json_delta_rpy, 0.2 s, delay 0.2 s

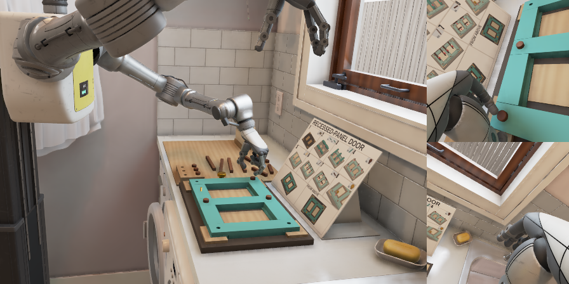R 628 -316 527, 0 0 -100, 99 -10 0, 104, tips 9 -10 133, 25 112 135, 7 113 135, -11 113 131. L 646 164 73, -16 12 -98, -78 59 20, 17, tips 16 -30 123, 16 -79 128, 7 -47 81, -11 -44 71. Base. Camera 423 -1147 560, 7 96 -28, 100 -6 5

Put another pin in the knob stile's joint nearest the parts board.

{"right": {"position": {"x": -1.6, "y": 0.4, "z": 0.7}}, "left": {"position": {"x": -42.6, "y": 13.3, "z": 1.4}, "rotation": {"roll": -1.6, "pitch": -2.3, "yaw": 0.1}, "grip": 0.13, "index": {"index_x": 0.9, "index_y": 1.2, "index_z": -1.1}}}
